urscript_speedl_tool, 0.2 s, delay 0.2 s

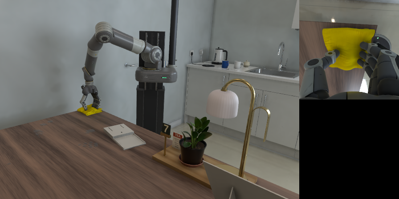R -440 579 1663, 0 100 0, 69 0 72, 60, tips 0 -41 176, 30 40 178, 0 42 178, -30 39 178. Base. Camera 616, 1 29 96, 100 -3 0

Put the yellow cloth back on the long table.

speedl(in_tool([0.000, -0.002, -0.028, 0.00, 0.00, 0.00]), a=5)
rq_move(117)
set_thumb([0.000, 0.058, 0.007])
set_index([0.000, -0.047, 0.003])
set_middle([0.000, -0.029, 0.001])
set_ring([0.000, -0.040, 0.003])
set_base([0.000, 0.000, 0.00])
